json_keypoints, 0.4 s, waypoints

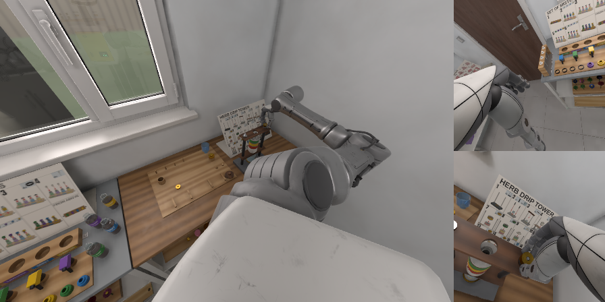R 175 -837 279, -1 1 -100, 77 -64 -1, 19, tips 16 33 134, 27 68 135, 7 69 135, -11 45 63. L 451 509 373, 0 0 -100, -100 0 0, 104, tips 9 10 133, 25 -112 135, 6 -113 135, -11 -113 131. Base. Head -66 44. Camera 84 -76 775, 29 -66 -70, -91 -40 0
{"right": {"points": [175.9, -837.8, 399.0, 159.8, -824.1, 279.2, 190.0, -849.3, 278.7], "thumb": [15.6, 32.6, 134.3], "index": [26.7, 67.5, 135.5], "middle": [7.1, 68.9, 135.1], "ring": [-10.6, 44.6, 62.7]}, "left": {"points": [450.8, 508.8, 493.2, 389.0, 509.4, 373.2, 512.7, 509.3, 373.3], "thumb": [8.8, 10.0, 133.1], "index": [24.9, -112.4, 134.9], "middle": [6.5, -112.6, 135.3], "ring": [-11.3, -113.3, 131.3]}, "base": [0.0, 0.0, 0.000], "head": [-1.155, 0.769]}

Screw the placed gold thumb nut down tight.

{"right": {"points": [175.7, -836.1, 398.7, 175.1, -823.5, 278.7, 175.4, -849.1, 278.7], "thumb": [16.4, 43.7, 131.3], "index": [25.1, 60.6, 133.4], "middle": [6.9, 62.5, 132.4], "ring": [-11.6, 46.0, 59.9]}, "left": {"points": [451.7, 509.1, 492.7, 389.7, 508.9, 372.8, 513.4, 508.9, 372.6]}, "base": [0.0, 0.2, 0.000]}
